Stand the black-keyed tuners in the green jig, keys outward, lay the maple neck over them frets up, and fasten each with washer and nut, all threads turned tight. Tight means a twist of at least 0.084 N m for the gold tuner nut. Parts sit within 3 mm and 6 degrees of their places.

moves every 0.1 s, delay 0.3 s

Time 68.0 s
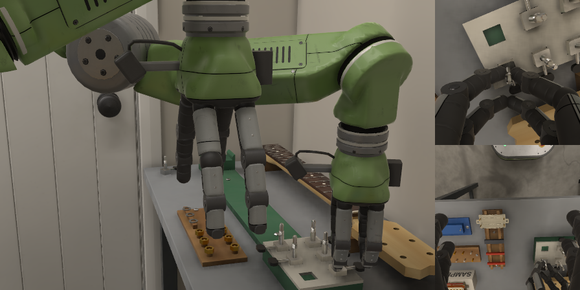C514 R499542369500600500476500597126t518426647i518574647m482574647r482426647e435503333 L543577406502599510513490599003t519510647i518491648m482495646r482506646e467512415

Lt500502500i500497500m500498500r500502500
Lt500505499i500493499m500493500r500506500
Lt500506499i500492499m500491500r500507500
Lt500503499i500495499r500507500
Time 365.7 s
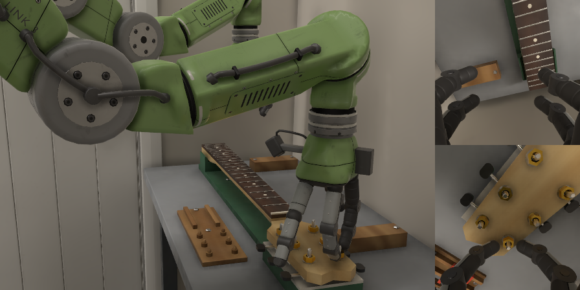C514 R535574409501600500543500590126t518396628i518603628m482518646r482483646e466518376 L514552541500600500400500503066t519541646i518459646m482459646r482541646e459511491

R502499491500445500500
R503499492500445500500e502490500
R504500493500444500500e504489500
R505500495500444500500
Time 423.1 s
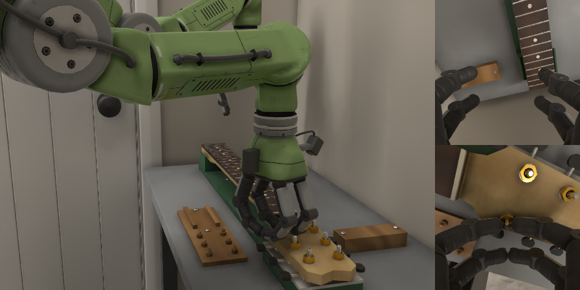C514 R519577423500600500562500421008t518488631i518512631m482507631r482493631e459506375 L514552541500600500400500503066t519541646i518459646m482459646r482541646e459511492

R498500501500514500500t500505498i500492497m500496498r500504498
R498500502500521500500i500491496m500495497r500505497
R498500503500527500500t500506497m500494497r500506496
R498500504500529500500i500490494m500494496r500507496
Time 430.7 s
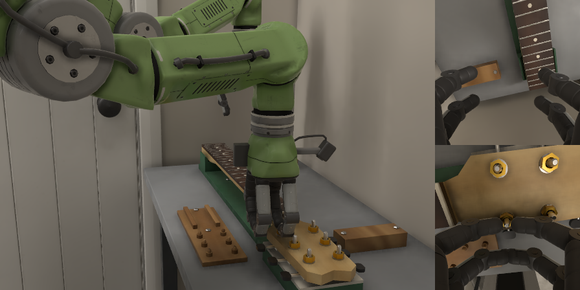C514 R518577425499600500512500401007t518489631i518512631m482506629r482495629e459508375 L514552541500600500400500503066t519541646i518459646m482459646r482541646e459511491

R500501499500506500500
R500501499500505500500
hold
hold
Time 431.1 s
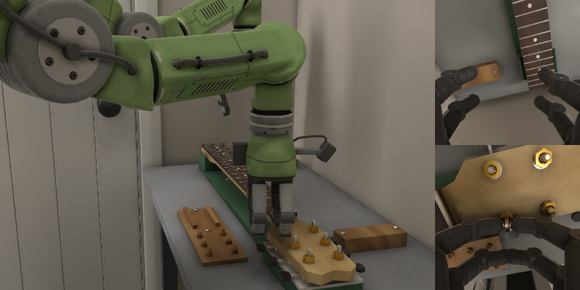C514 R518577425500600500502500400007t518488631i518511631m482506629r482495629e459508376 L514552541500600500400500503066t519541646i518459646m482459646r482541646e459511491

R500501499500504500500
R500501499500508500500
R500501500500511501500
R500501500500514501500
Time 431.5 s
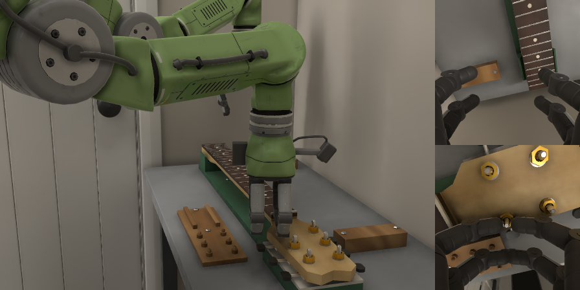C514 R518577426500600500497500400007t518488631i518511631m482506629r482495629e459509376 L514552541500600500400500503066t519541646i518459646m482459646r482541646e459511491

R500501500500514500500
R500501500500512500500
R500501499500507500500
hold
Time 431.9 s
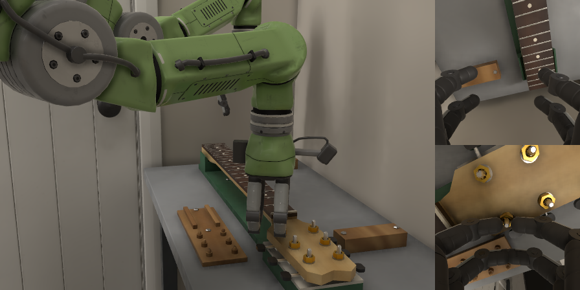C514 R518577426499600500481500402007t518488631i518511631m482506629r482495629e460509376 L514552541500600500400500503066t519541646i518459646m482459646r482541646e459511491

hold
Rt500513491i501480486m500484489r500516489
Rt500505497i500492496m500494497r500506497
Rt500499500i500501500m500500501r500500501
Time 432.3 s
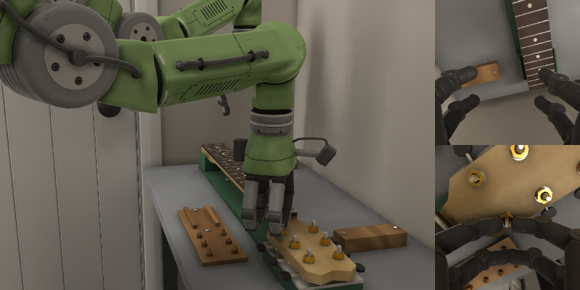C514 R518577427500600500470500405007t518488631i518511631m482506629r482495629e460510376 L514552541500600500400500503066t519541646i518459646m482459646r482541646e459511491

Rt500498500m500501500r500499500
Rt500498500i500503500m500502499r500498499
Rt500497500i500504500m500502499r500498499
Rt500495500i500504500m500503499r500497499
R499499499m500503500r500497500
Rt500499500i500501500m500505501r500495501
Rt500502500r500495501
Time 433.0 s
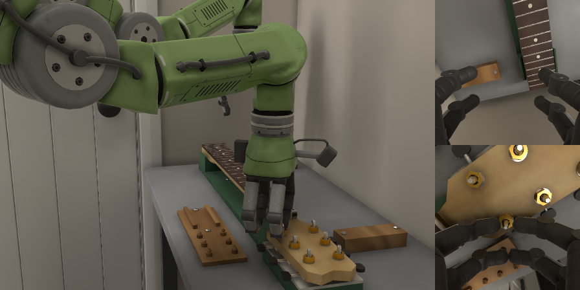C514 R518578427500600500470500405013t518485631i518514631m482508629r482493629e460510376 L514552541500600500400500503066t519541646i518459646m482459646r482541646e459511491

Ri500499499r500496501
R499498498500495500500t500502500m500502501r500497501
R499497497500487500500
R499498495500475500500
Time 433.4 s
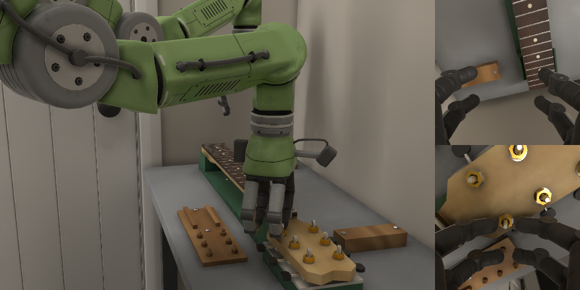C514 R518577427500600500470500405016t518484631i518516631m482513630r482488630e460510376 L514552541500600500400500503066t519541646i518459646m482459646r482541646e459511491

R499499493501464500500
R499499492500458500500
R501499493500457500500e500491499
R502500494500462500500
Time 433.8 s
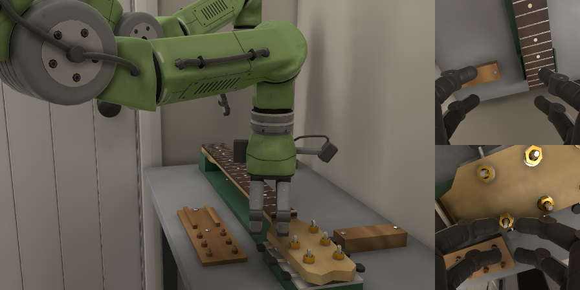C514 R518577425500600500498500400014t518485631i518515630m482514631r482486630e459509376 L514552541500600500400500503066t519541646i518459646m482459646r482541646e459511491

R502501495500469500500
R502501496500479500500
R500502497500487500500
hold
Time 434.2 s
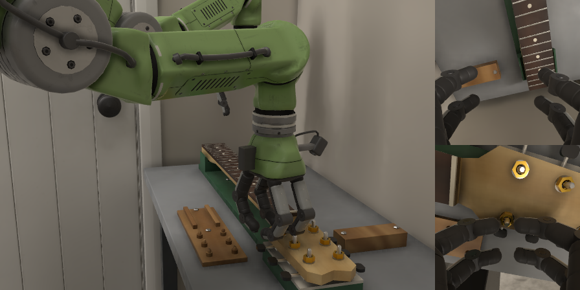C514 R518577423500600499555500417013t518485631i518514630m482514631r482486630e459506375 L514552541500600500400500503066t519541646i518459646m482459646r482541646e459511491

R499500499500498500500
hold
hold
Rt500503500i500498501m500497500r500502501
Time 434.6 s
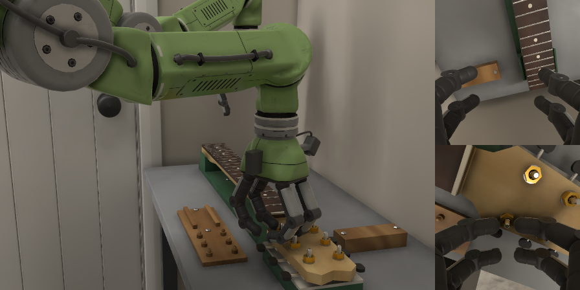C514 R519577422500600499568500427013t518485631i518515630m482514631r482486630e459505375 L514552541500600500400500503066t519541646i518459646m482459646r482541646e459511491

Rt500506500i500496501m500495500r500505501
Ri500495500m500495500r500505500
Rt500499500i500495500m500495500r500506500
Rt500499499i500499499m500495500r500506499
Rm500495500r500505500
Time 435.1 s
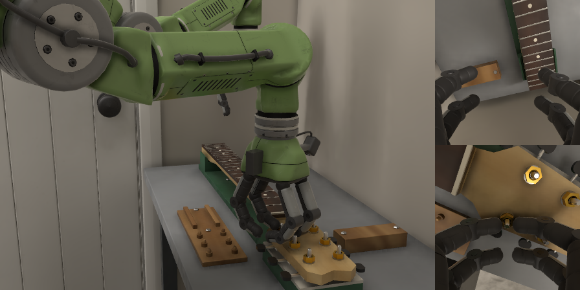C514 R519577422499600499569500427008t518488631i518513631m482511631r482488631e459505375 L514552541500600500400500503066t519541646i518459646m482459646r482541646e459511491

Rt500504498i500494497m500496497r500504497
Ri500494497
Rt500505498i500493497m500496496r500504496
R499500499500503500500m500496498r500504498
R499500500500505500500i500492496m500496498r500504498
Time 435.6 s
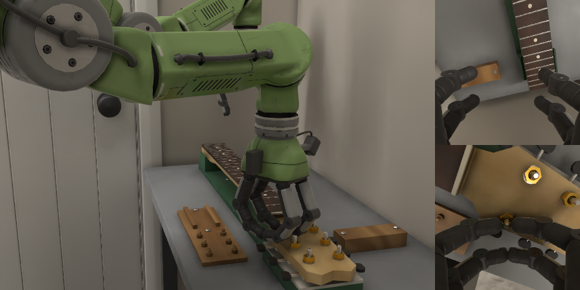C514 R519577422500600499569500427008t518488630i518511631m482506630r482494630e459505375 L514552541500600500400500503066t519541646i518459646m482459646r482541646e459511491

R498500500500508500500t500506497i500491495m500495497r500505497
R498500500501510500500
R498500500501511500500i500489494m500493496r500507496
R498500500500511500500t500507496i500488494
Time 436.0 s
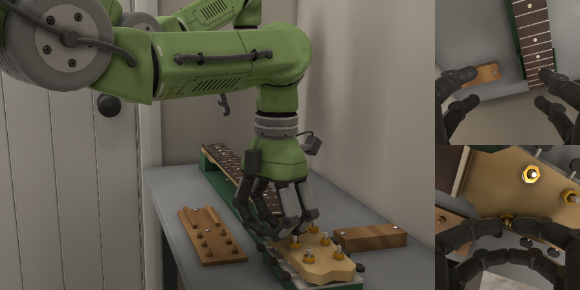C514 R519577422499600499565500424007t518488631i518512631m482506629r482494629e459506375 L514552541500600500400500503066t519541646i518459646m482459646r482541646e459511491

R499500500499510500500m500492495r500508495
R499500500500509500500t500508495i500487493m500491495r500509495
R499500500500509500500
R499500500500509500500t500509494i500485491m500490494r500510494
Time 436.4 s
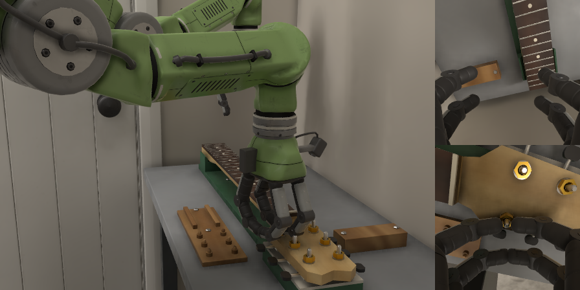C514 R518577423499600500551500414007t518488631i518511631m482506629r482494629e459506375 L514552541500600500400500503066t519541646i518459646m482459646r482541646e459511491

R499500500500509500500t500510494m500489493r500511493
R499500500500509500500i500484490m500488492r500512492
R499500500500508500500t500511493i500483490
R499500500500508500500i500482489m500487492r500513492
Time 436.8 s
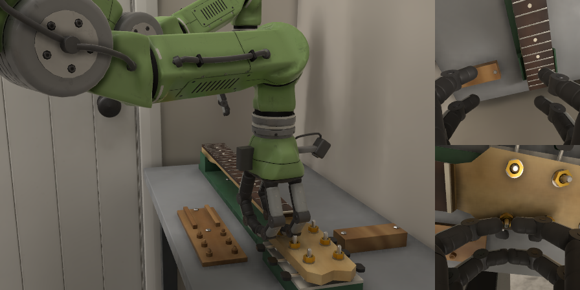C514 R518577424499600500539500408007t518488631i518511631m482506629r482494629e459507375 L514552541500600500400500503066t519541646i518459646m482459646r482541646e459511491

R499500500500508500500t500512492i500482488m500486491r500514491
R499500500501507500500
R499500500501507500500t500513492i500480487m500485490r500515490
R499500499500507500500t500514491i500480486m500484489r500516489
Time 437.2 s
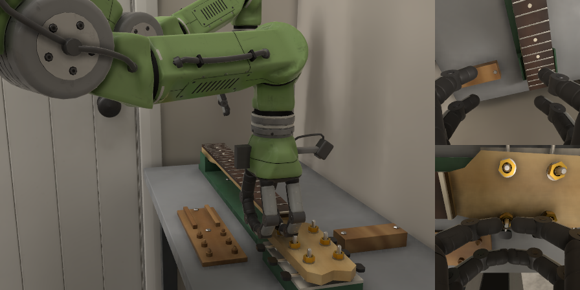C514 R518577424499600499527500404007t518488631i518511631m482506629r482494629e459507375 L514552541500600500400500503066t519541646i518459646m482459646r482541646e459511491

R499500500500506500500
R500500500500506500500t500515490i500478485m500483488r500517488
R500500499500506500500i500477484m500482487r500518487
R499500499500506500500
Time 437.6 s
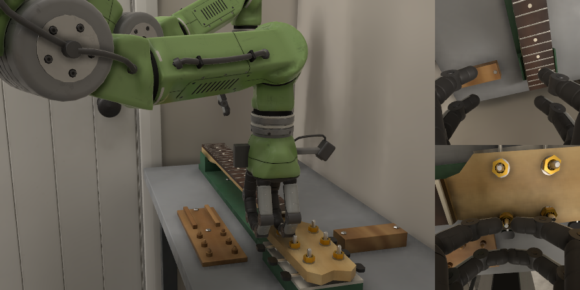C514 R518577425499600500517500401007t518488631i518511631m482506629r482494629e459508375 L514552541500600500400500503066t519541646i518459646m482459646r482541646e459511491

Rt500516489i500476483m500481486r500519486
hold
Rt500517488i500475481m500479485r500521485
hold
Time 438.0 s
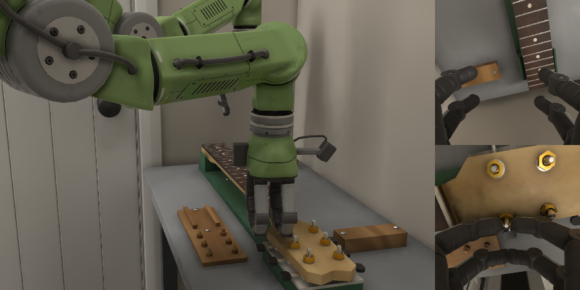C514 R518577425499600500508500400007t518488631i518511631m482506629r482494629e459508375 L514552541500600500400500503066t519541646i518459646m482459646r482541646e459511491

R500501499500501500500
R500500499500505500500t500517487m500479483r500521483
R499500500500508500500
R500501501500512500500
R500500501500516500500
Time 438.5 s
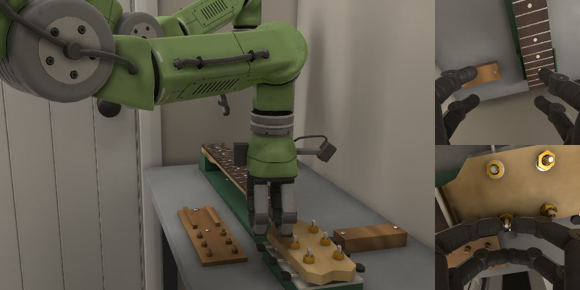C514 R518577425499600500506500400007t518488631i518511632m482506630r482494630e459508376 L514552541500600500400500503066t519541646i518459646m482459646r482541646e459511491

R500500501500516500500
R500500500500514500500
R500500500500512500500
R500500500500510500500
